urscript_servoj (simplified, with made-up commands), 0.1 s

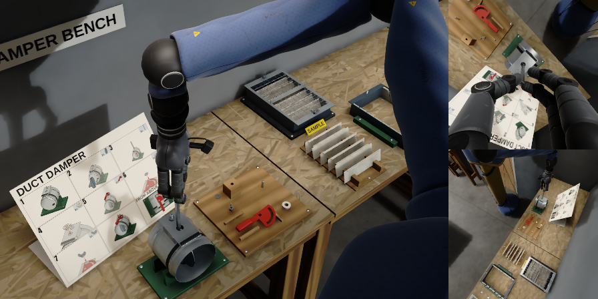R joints 122 51 -127 112 -74 13 31, 703 -380 1217, 0 -2 -100, -43 90 -2, 3, tips 0 -13 176, 15 18 178, -15 7 175. Torso joints 907. Base. Camera 135 191 2086, 44 -58 -68, -79 -61 0
servoj([2.1231, 0.8970, -2.2080, 1.9510, -1.2947, 0.2255, 0.5334])
rq_move(251)
set_thumb([0.000, -0.013, 0.176])
set_index([0.015, 0.018, 0.178])
set_middle([-0.015, 0.007, 0.175])
set_torso([0.907])
set_base([0.000, 0.000, 0.0000])

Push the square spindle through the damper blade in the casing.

servoj([2.1156, 0.8973, -2.2245, 1.9548, -1.2720, 0.2099, 0.5366])
rq_move(255)
set_thumb([0.000, -0.002, 0.172])
set_middle([-0.015, -0.009, 0.167])
set_base([0.000, 0.000, 0.0002])
